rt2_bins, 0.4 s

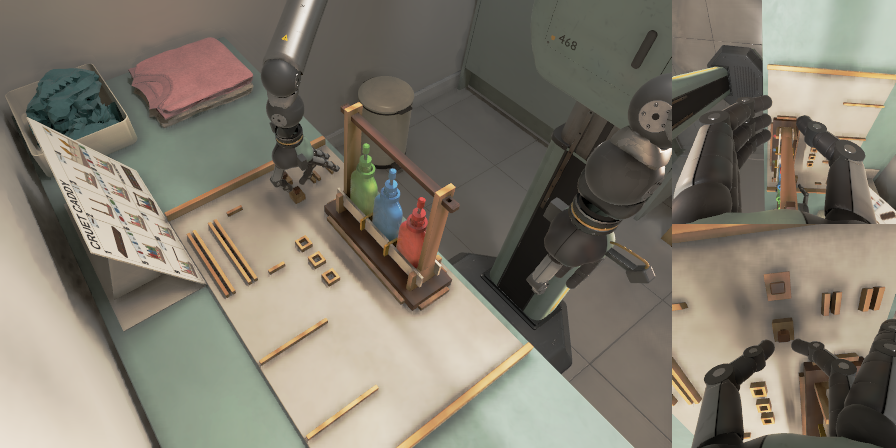R 501 -378 69, -3 -2 -100, -100 1 3, 19, tips 0 -20 144, 23 102 130, 0 16 144, -23 100 131. L 381 196 310, 0 0 -100, 100 1 0, 29, tips 0 24 145, 23 -22 146, 0 -22 146, -23 -22 146. Base. Camera 855 327 949, -33 -50 -80, -83 56 -1

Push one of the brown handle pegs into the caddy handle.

0 128 128 115 128 128 128 222 128 133 128 128 127 128 128 122 128 128 128 127 128 128 128 128 128 128 197 128 128 128 128 128 128 128 128 128 128 128 128 128 128 128
